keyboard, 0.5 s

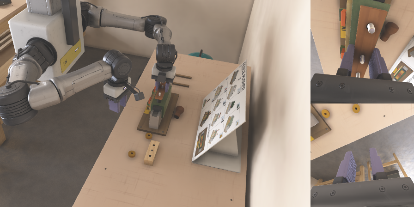R -88 741 890, 0 100 0, -49 0 -87, 30. L 83 843 1151, 0 100 0, 97 0 -25, 31. Base. Camera 989, 4 63 77, 100 -6 0

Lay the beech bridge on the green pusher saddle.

L> z11
